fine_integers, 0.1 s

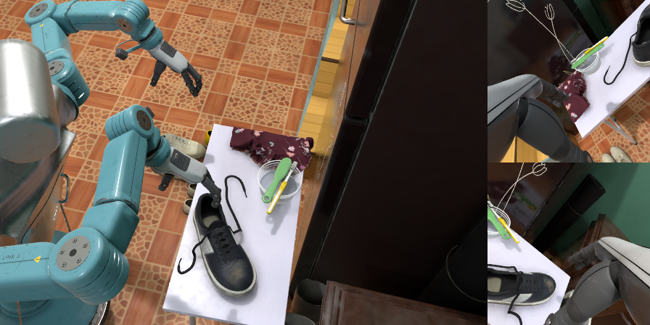R 505 77 883, 0 0 -100, 100 0 0, 96, tips 15 -12 123, 21 106 124, 4 106 125. L 359 440 815, 0 0 -100, -100 0 0, 96, tips 15 12 123, 21 -106 124, 4 -106 125. Camera 698 -523 1807, -8 61 -79, 97 22 6
50548,7693,88290,-22217,-22211,-4,9600,1500,-1198,12309,2123,10560,12426,403,10630,12534,35850,43971,81544,-22198,22229,7,9600,1510,1195,12310,2122,-10563,12425,410,-10617,12530

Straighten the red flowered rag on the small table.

50548,7693,88290,-22217,-22211,-4,9600,1500,-1198,12309,2123,10560,12426,403,10630,12534,35850,43971,81544,-22198,22229,7,9600,1510,1195,12310,2122,-10563,12425,410,-10617,12530
